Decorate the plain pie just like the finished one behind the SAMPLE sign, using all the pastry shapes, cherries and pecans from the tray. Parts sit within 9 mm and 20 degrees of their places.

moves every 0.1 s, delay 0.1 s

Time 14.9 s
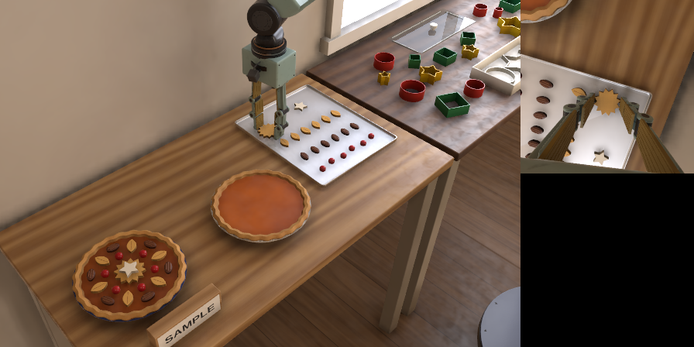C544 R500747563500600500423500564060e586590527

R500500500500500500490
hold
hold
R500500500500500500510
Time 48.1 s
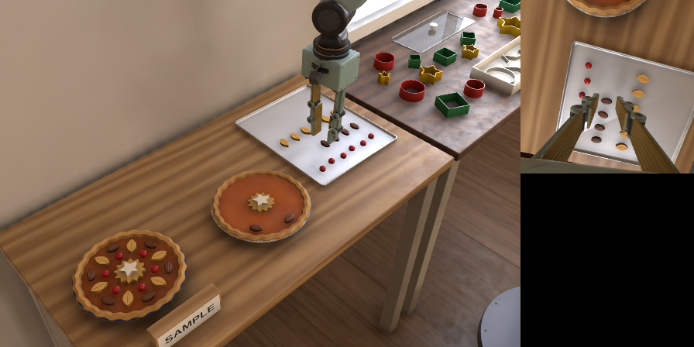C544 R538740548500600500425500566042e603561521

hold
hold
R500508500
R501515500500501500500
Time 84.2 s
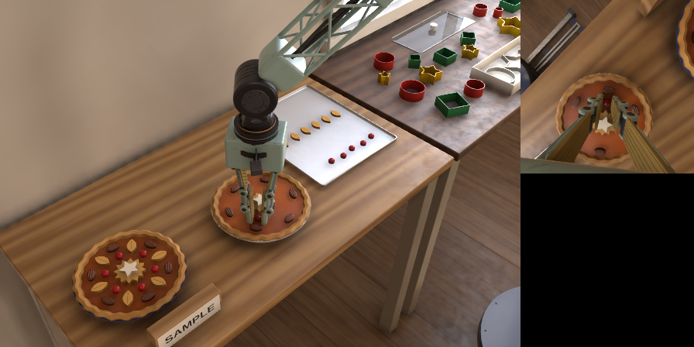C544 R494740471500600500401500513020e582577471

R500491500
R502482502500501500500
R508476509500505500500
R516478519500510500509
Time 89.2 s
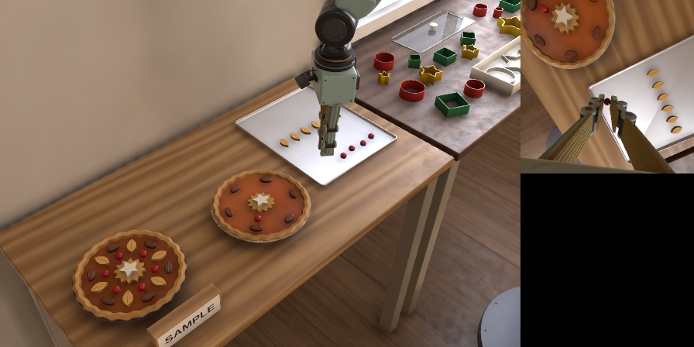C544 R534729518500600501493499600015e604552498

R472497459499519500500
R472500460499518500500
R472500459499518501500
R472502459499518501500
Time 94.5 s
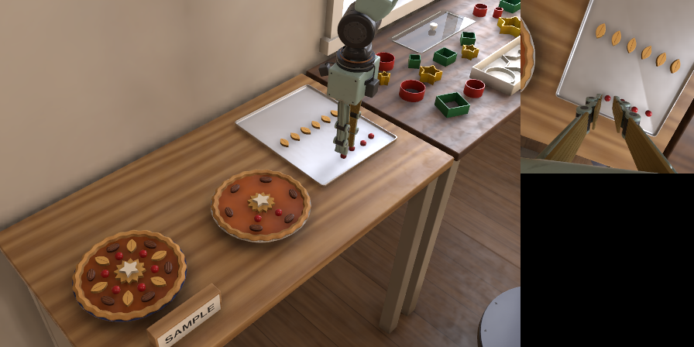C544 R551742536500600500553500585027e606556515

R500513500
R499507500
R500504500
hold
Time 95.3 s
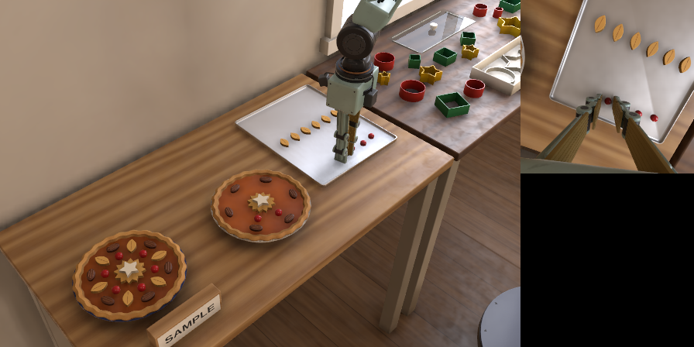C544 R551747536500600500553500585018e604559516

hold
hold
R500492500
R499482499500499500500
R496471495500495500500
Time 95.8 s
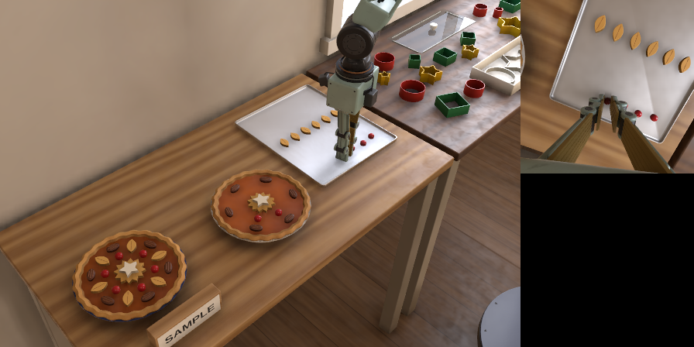C544 R551745536500600500553500585015e606557515

R490467490500490500500
R481468479500485499500
R471473470500482499500
R465482463500480499500
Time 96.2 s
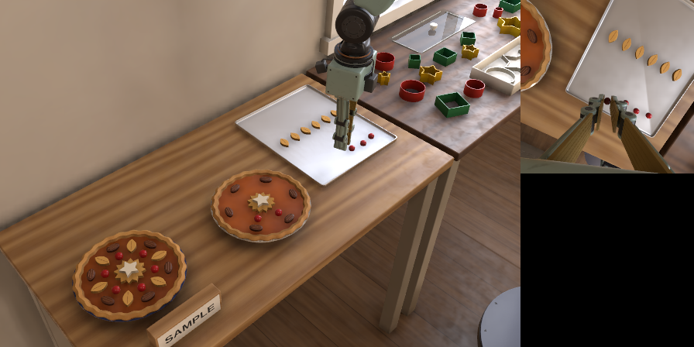C544 R545732530500600501539500592015e609550507

R463489461499479500500
R462495460499480500500
R462499460499480500500
R462502459499480501500
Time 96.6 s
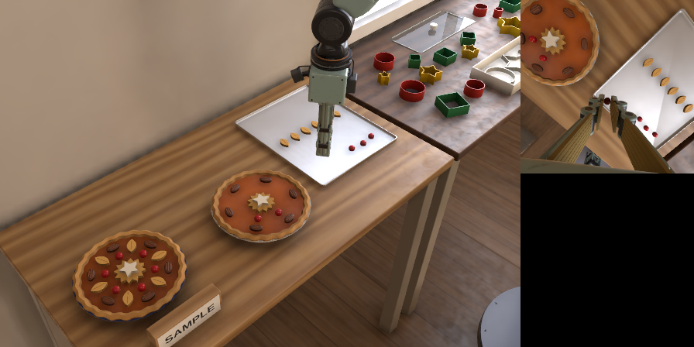C544 R531728514501600501511499599015e603553496

R462503460499480501500
R463505461499480502500
R465508464499480502500
R473510470499482502500
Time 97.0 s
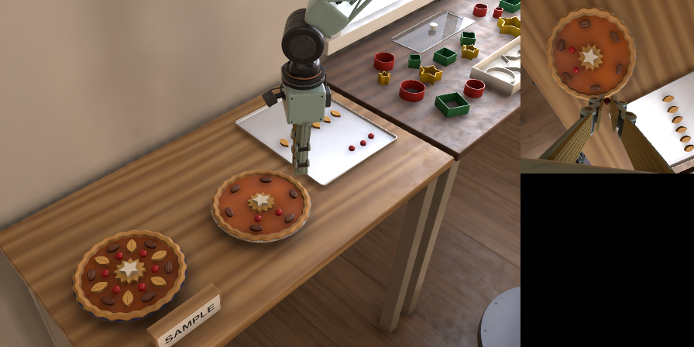C544 R515729497501600501482499598015e595561485

R479512478499485501500
R488512487499490501500
R494510495499494502500
R498506499499497502500
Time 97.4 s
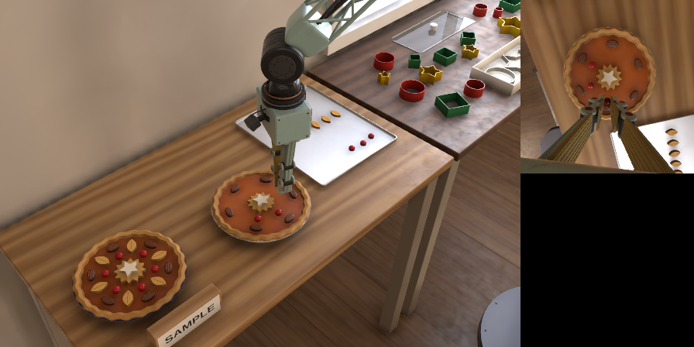C544 R508734489502600501463500593015e590566482

hold
hold
hold
R501504500
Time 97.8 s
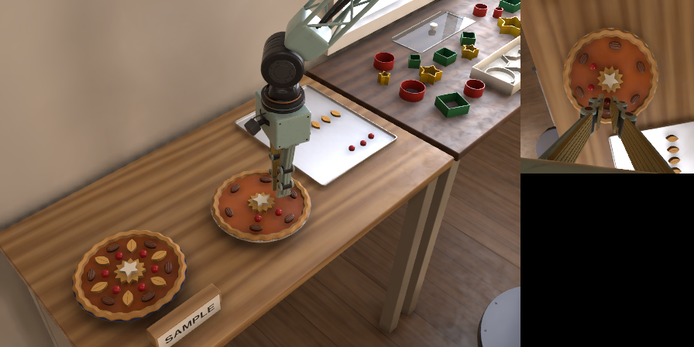C544 R508735489500600500462500592015e590566482

R501509500
R500512500
R500511500
R500508500
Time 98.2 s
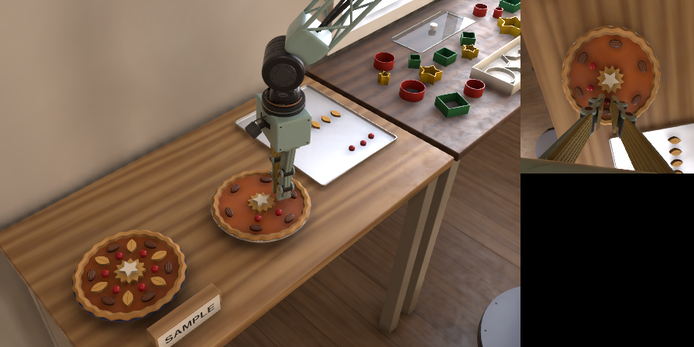C544 R508738489500600500462500592015e589568482

R500504500500500500505
hold
hold
R500500500
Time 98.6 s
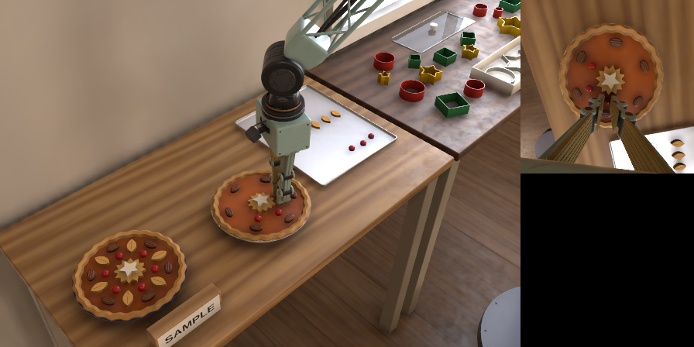C544 R508740489500600500462500592020e588569482

hold
hold
R500492500
R501483501
R508476508500499500500
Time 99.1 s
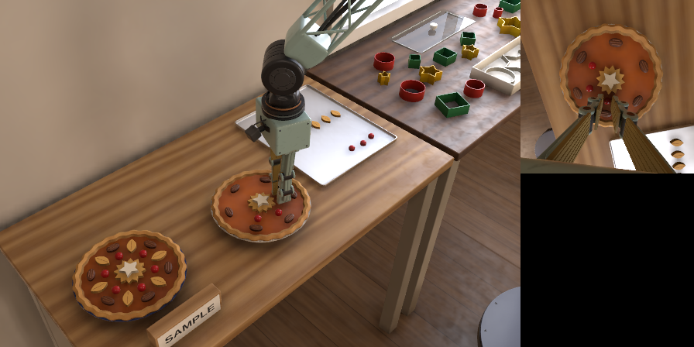C544 R508737489500600500462500592020e590567482

R516477518500497500509
R526483529499495500500
R532487536499494500500
R535493539500494499500
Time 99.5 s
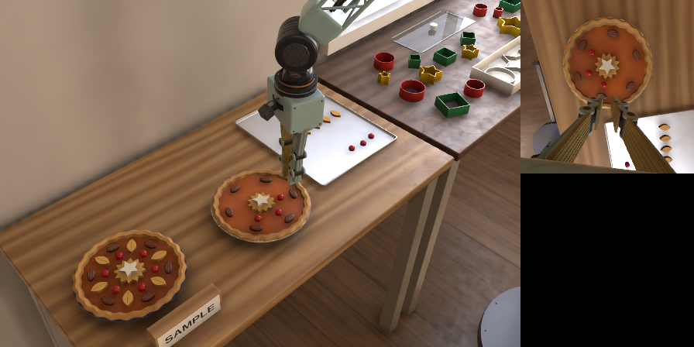C544 R517729500499600500456500590029e598558489

R536496539500493499500
R536498539500493499500
R537500540501494499500
R537500539501494498500
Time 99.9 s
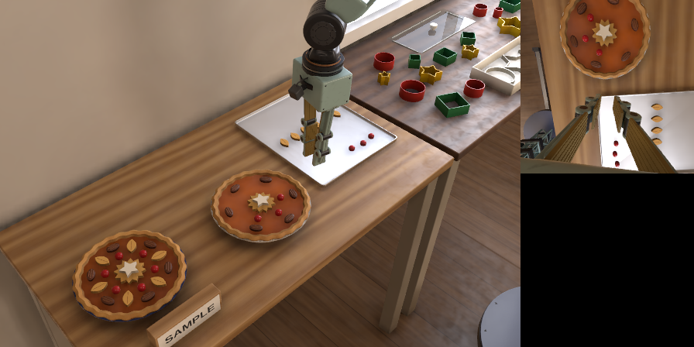C544 R532728516498600499448500585029e606551499

R536501539501494498500
R536504540501493498500
R536506539501493499500
R533511537501494499500
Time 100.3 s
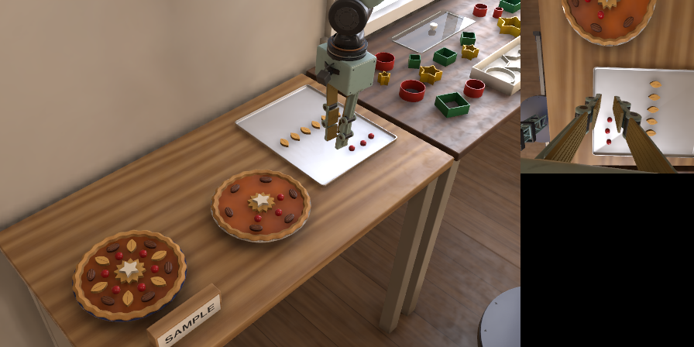C544 R547729532499600499439500580029e612548510

R530516533501494499500
R523521524501494498500
R514522516501495498500
R507518508
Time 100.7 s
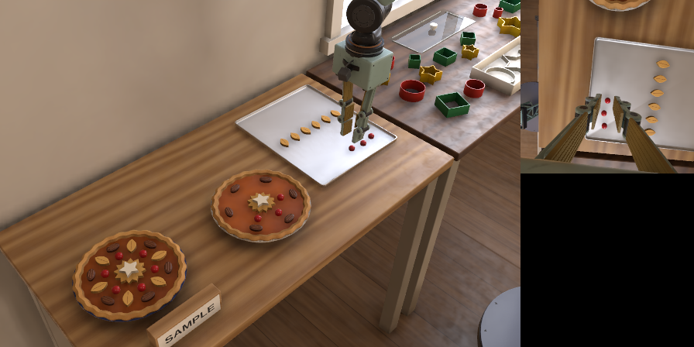C544 R557737544499600499433500574029e613551520

R503513503501499499500
R501506500501499500500
hold
hold
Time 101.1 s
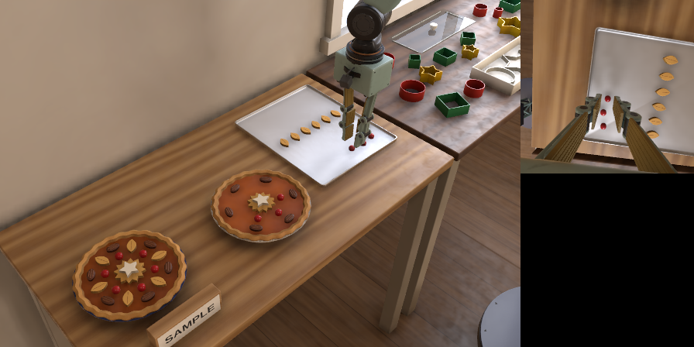C544 R557740544500600499432500573029e611553521

hold
R500508500
R500515499
R499517500
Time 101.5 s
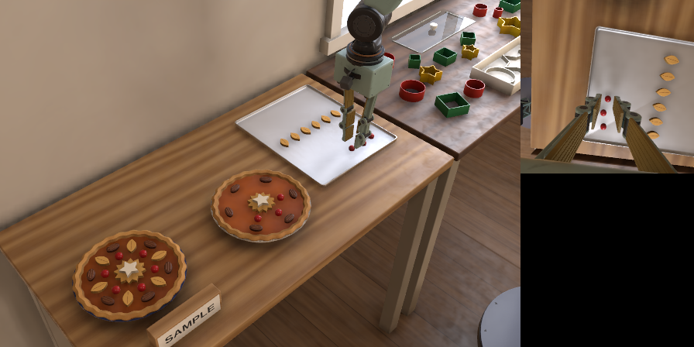C544 R557743544500600500432500573029e609555521

R500513500
R500507500
R500504500
R500501500
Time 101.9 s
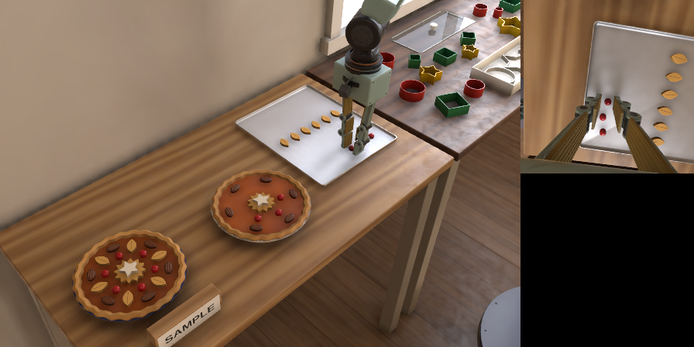C544 R557747544500600500432500573029e607558522

R500501500501500500484
hold
R500500500500500500500
hold
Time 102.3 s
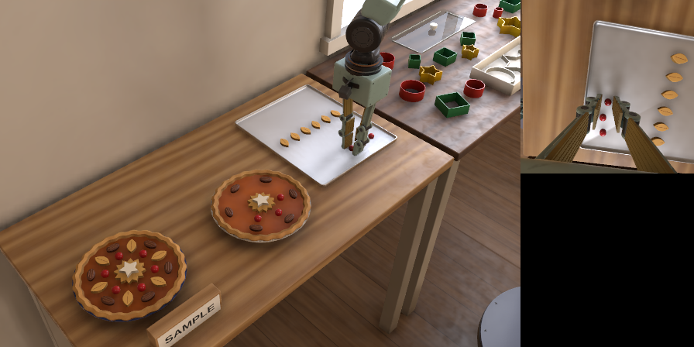C544 R557747544500600500432500573016e607558522

R500500500
hold
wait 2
R500491500
R499482499
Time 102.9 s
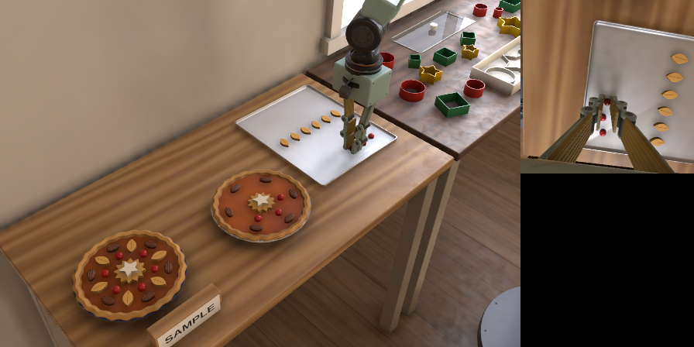C544 R557747544500600500432500573015e608557522

R495471496500497500500
R489467491500494500500
R477468483500490500500
R467473474500488499500
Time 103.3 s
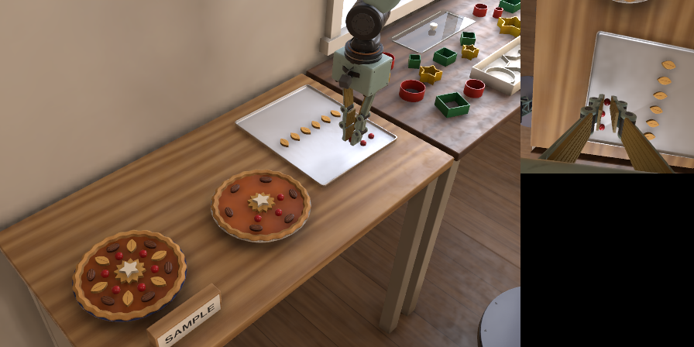C544 R554735542499600500428499569015e613550516

R459483469500487499500
R457489467500488499500
R456495466499487500500
R455499465499487501500
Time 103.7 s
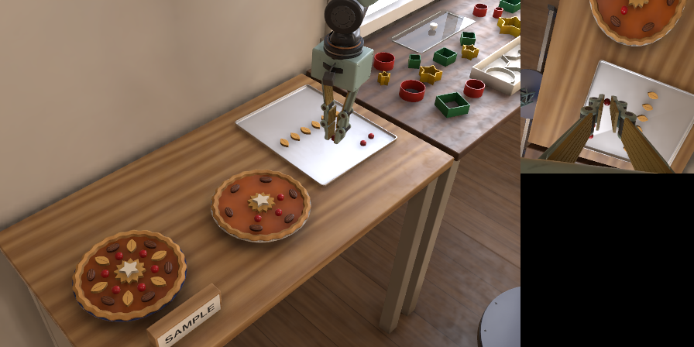C544 R538728529501600501417500555015e607552505

R455501465499487501500
R455501466499488501500
R455502467499488501500
R456503466499487502500
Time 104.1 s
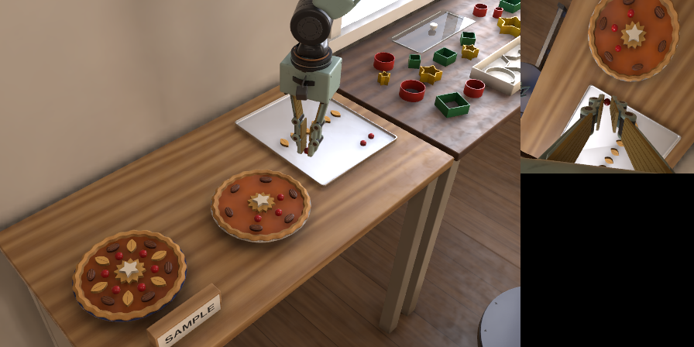C544 R520728514502600501408501539015e598559496

R458505467499487502500
R460508470499488502500
R467511475499489502500
R475513481499490502500
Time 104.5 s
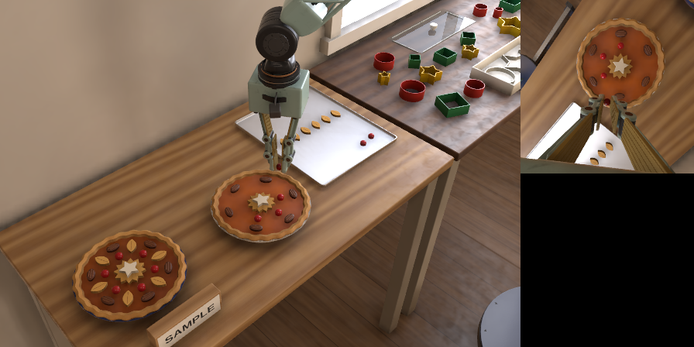C544 R503730501502600500403502522015e589569488

R486512489499493502500
R493510496499496502500
R498506499
hold
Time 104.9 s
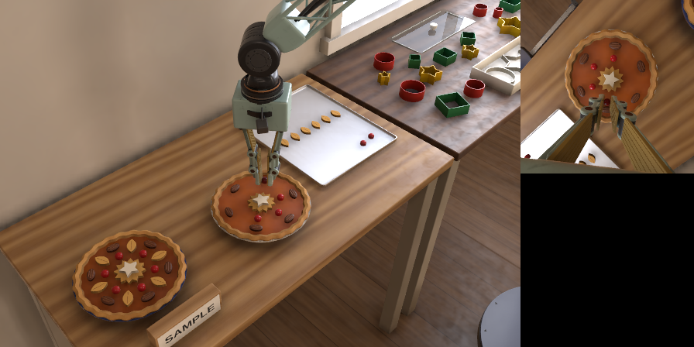C544 R497734497501600500401501513015e586573487

hold
R500499501500500501500
R500501501
R500505500
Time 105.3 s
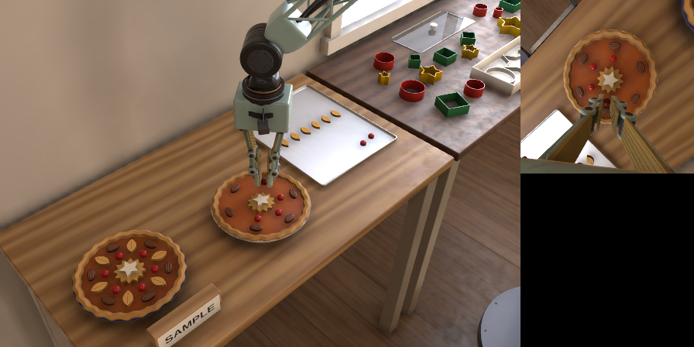C544 R497734497500600500401500513015e586573487

R500509500
R500512500
R500511500
R500508500
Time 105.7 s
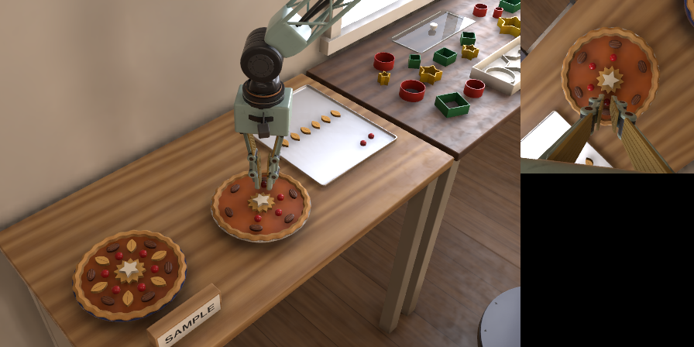C544 R497738497500600500401500513015e585575487

R500504500500500500505
hold
R500501500
hold
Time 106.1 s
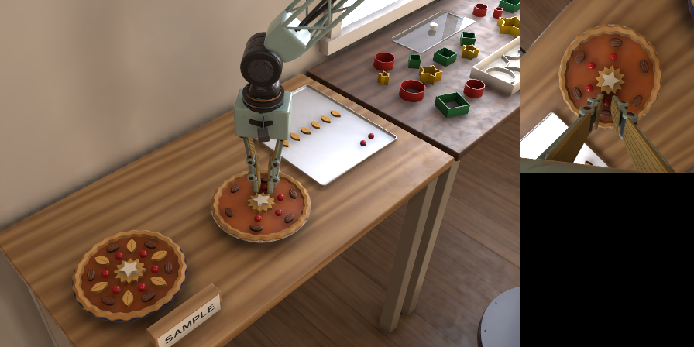C544 R497740497500600500401500513020e584576487

hold
hold
R500491500
R502483501500501500500
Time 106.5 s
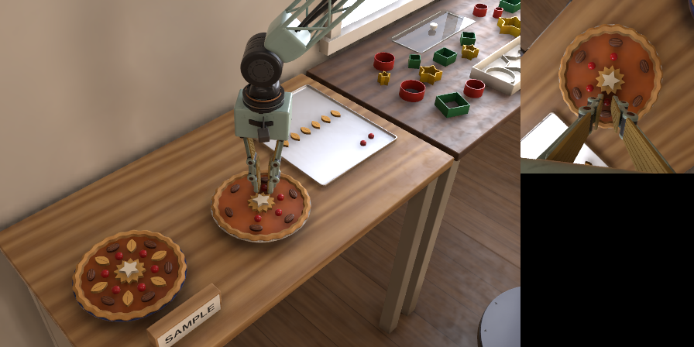C544 R497739497500600500401500513020e584575487

R510476507500504500500
R520477515500509500509
R531481524500513500500
R539487529500516500500
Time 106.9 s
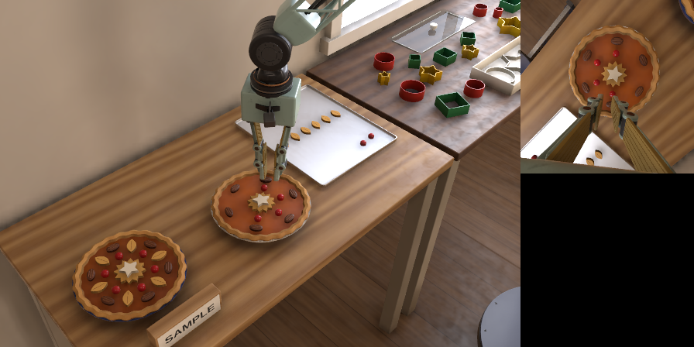C544 R505730502499600500403499524020e592565490

R542494531500517499500
R543496533500518498500
R543498533500518498500
R544499533500517498500
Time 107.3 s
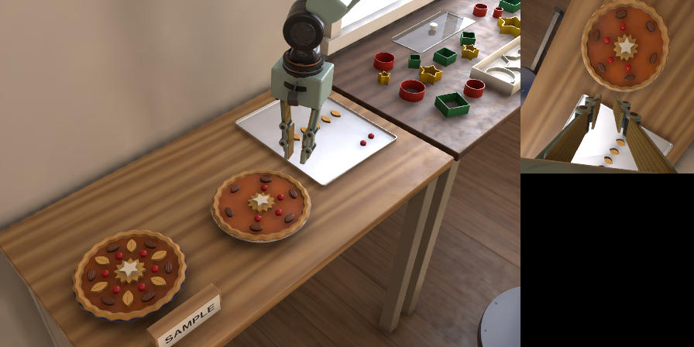C544 R522728516498600500412499548029e601556499

R543499532500517498500
R543500533500517498500
R543501533501517498500
R544501533501517498500
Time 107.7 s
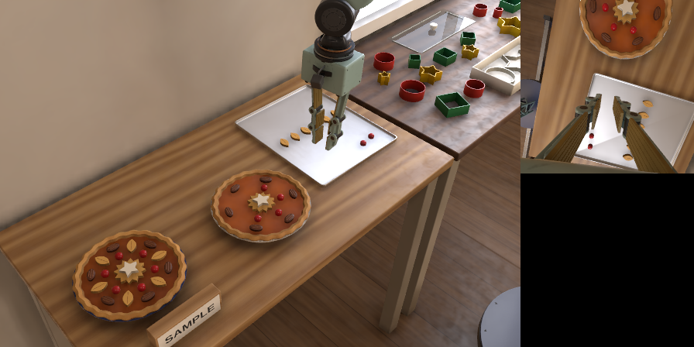C544 R540728530498600499427499568029e610550508

R543504532501517498500
R542506532500518498500
R539512530500518498500
R536516528501517498500
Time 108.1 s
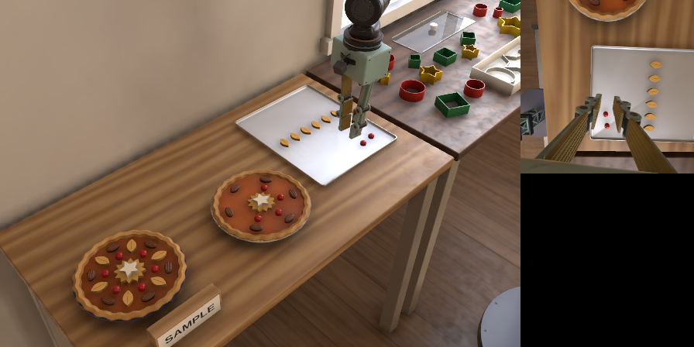C544 R557730543499600499447500584029e617547518

R528521520501515498500
R518522513501513499500
R508519506501509499500
R503512503501505499500
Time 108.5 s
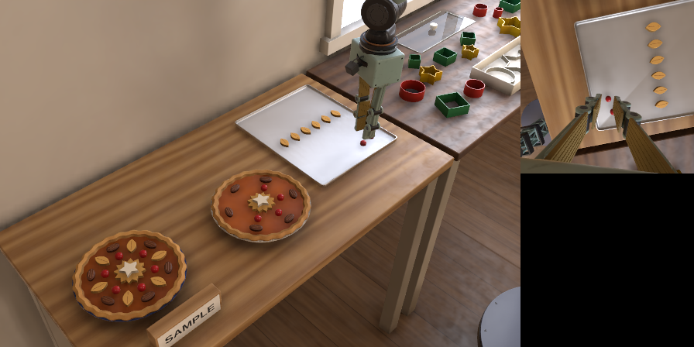C544 R566739550499600499463500593029e616550525

R501505500501502499500
R500502500
hold
hold
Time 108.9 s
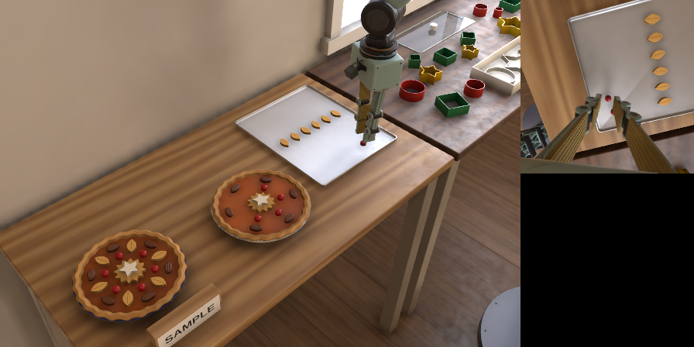C544 R566740550500600500465500594029e615551525

R500508500
R500515500
R499518501
R500513500
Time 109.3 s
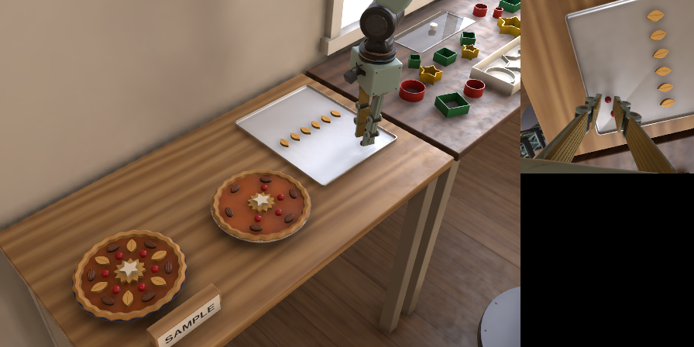C544 R566745550500600500465500594029e612555526

R500507500
R500504500
R500501500
R500501500500500500484
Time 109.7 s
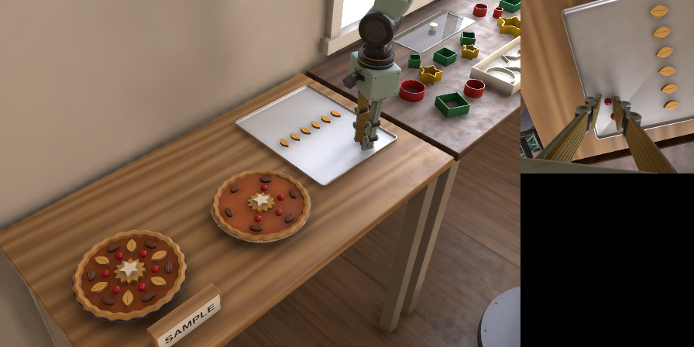C544 R566747550500600500465500594029e611556527

R500500500
hold
hold
hold
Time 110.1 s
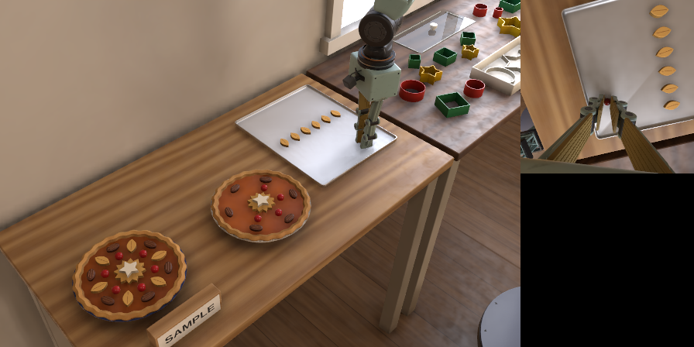C544 R566747550500600500465500594015e611556527

hold
R500492500
R499482499500501500500
R495471496500504500500
R488467492500507500500
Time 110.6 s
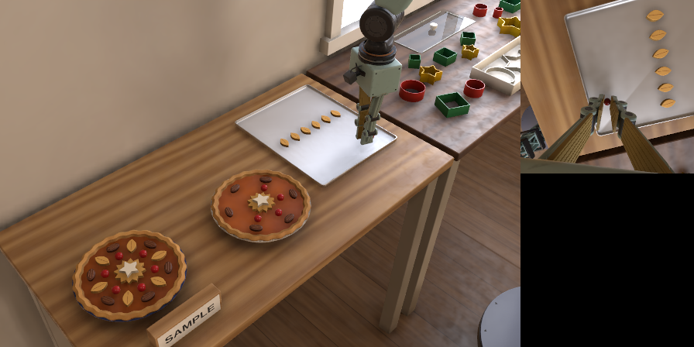C544 R565741549500600500467500594015e615552524

R476468484500511500500
R466473476500513499500
R458483470500514499500
R455490469500515500500
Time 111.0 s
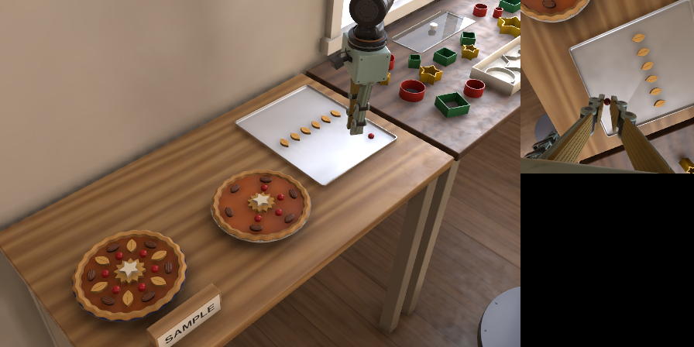C544 R553729540500600501484499599015e615547514

R454496468499515500500
R454498468499514501500
R454500468499514501500
R455500467499514501500
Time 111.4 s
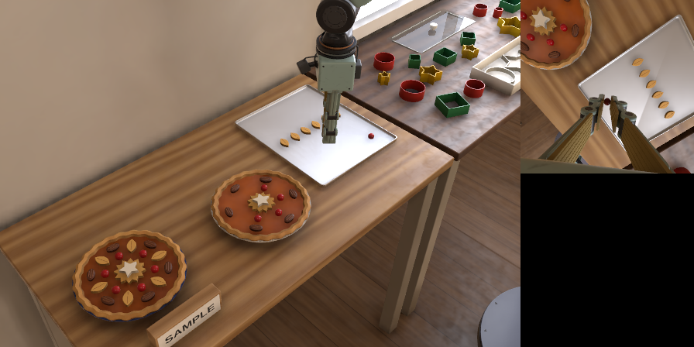C544 R534728527501600501506499600015e606553505

R453502468499514502500
R453501468500514502500
R454501468500515502500
R454501468499515502500
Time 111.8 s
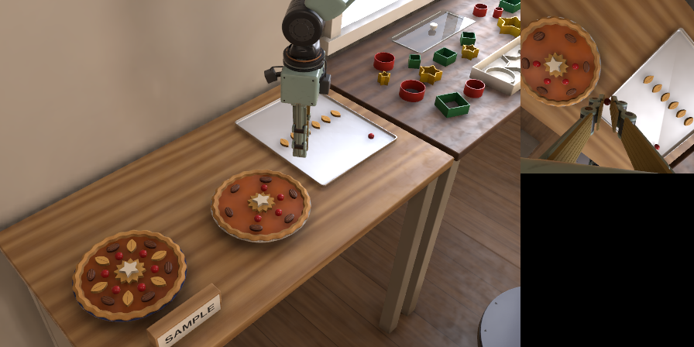C544 R515728513502600501527499596015e597560496

R455502468499514502500
R454503469500514502500
R456506469500514502500
R459508471499514502500
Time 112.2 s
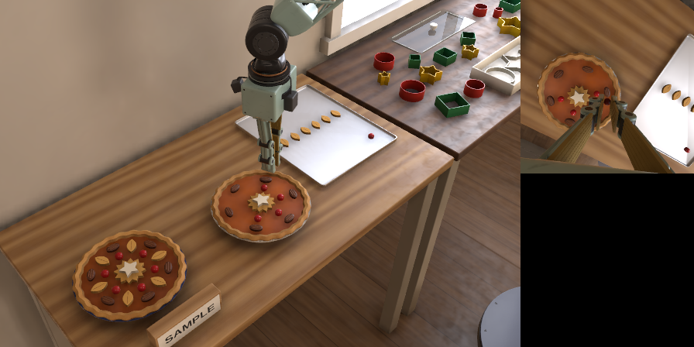C544 R497729500502600501546498589015e587571488

R466511477499513502500
R474512483500511502500
R485513489500508502500
R493510495
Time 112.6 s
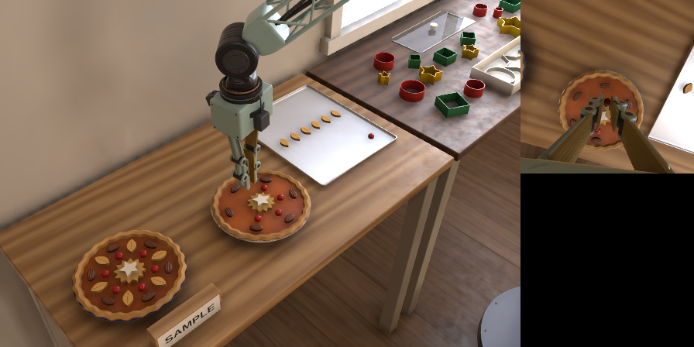C544 R486733492502600501560498580015e581581483

R498506500499501503500
hold
hold
R500500500500500500500
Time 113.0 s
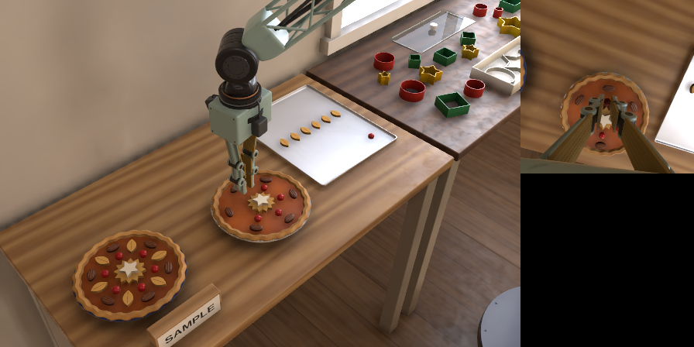C544 R485734492500600500561500580015e581580484

hold
hold
R500505500
R500509500
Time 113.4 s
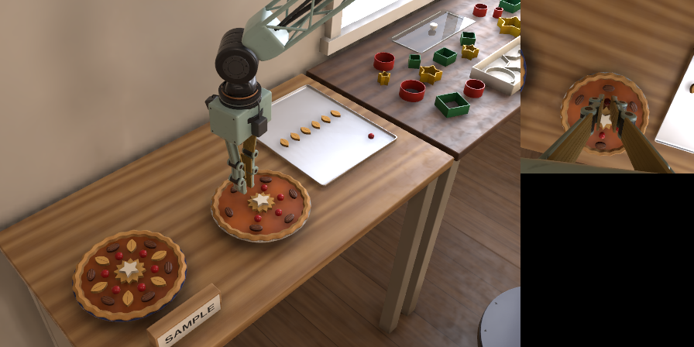C544 R485735492500600500561500579015e580581483

R500512500
R500510500
R500508500
R500505500500500500505
